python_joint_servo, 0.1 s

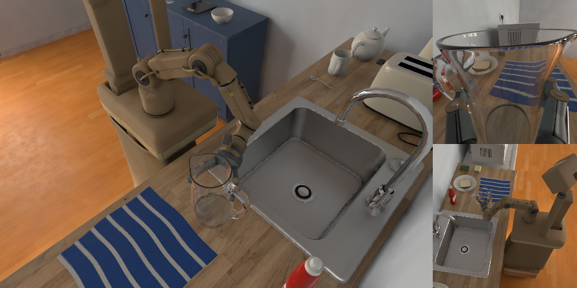R joints -17 58 90 -117 99 -153, 460 -113 140, 30 -94 -14, -95 -30 0, 104, tips 0 -59 123, 10 59 123, -10 59 123. Torso joints 509. Camera 742 -354 724, -49 45 -75, 69 72 -1
arm.servo_j([-0.292, 1.012, 1.572, -2.038, 1.733, -2.666])
arm.gripper.move(0.104)
arm.move_thumb(0.000, -0.059, 0.123)
arm.move_index(0.010, 0.059, 0.123)
arm.move_middle(-0.010, 0.059, 0.123)
torso.move(0.509)

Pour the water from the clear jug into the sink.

arm.servo_j([-0.292, 1.016, 1.569, -2.039, 1.733, -2.665])
arm.move_thumb(0.000, -0.061, 0.123)
arm.move_index(0.010, 0.055, 0.123)
arm.move_middle(-0.010, 0.058, 0.123)
